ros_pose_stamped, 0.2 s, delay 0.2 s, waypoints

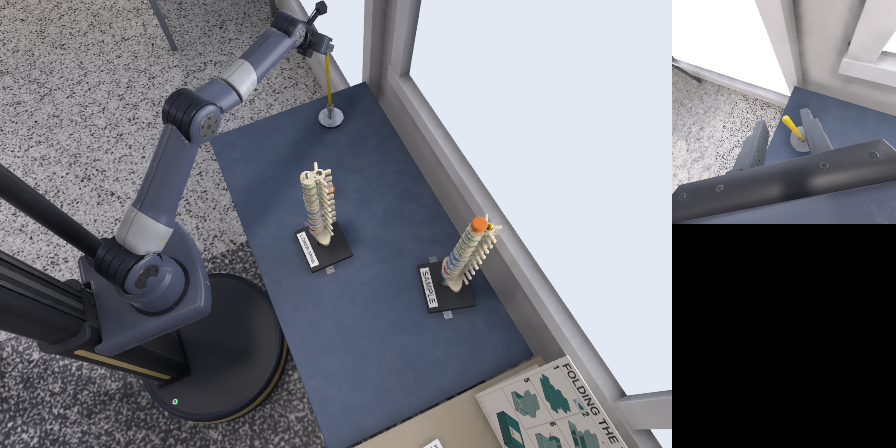R 725 436 350, 53 40 -75, 59 -81 0, 41. Base. Camera 382 -516 1287, 14 40 -91, 92 -40 -3
pose: {position: {x: 0.7247, y: 0.4360, z: 0.3503}, orientation: {x: -0.889, y: -0.291, z: -0.337, w: 0.112}}
gripper: {position: 0.0408}
base: {forward: 0.0000, left: 0.0000, turn_left: 0.000}

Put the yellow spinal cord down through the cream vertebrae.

pose: {position: {x: 0.7391, y: 0.4469, z: 0.3193}, orientation: {x: -0.888, y: -0.291, z: -0.337, w: 0.112}}
base: {forward: 0.0001, left: 0.0000, turn_left: 0.000}
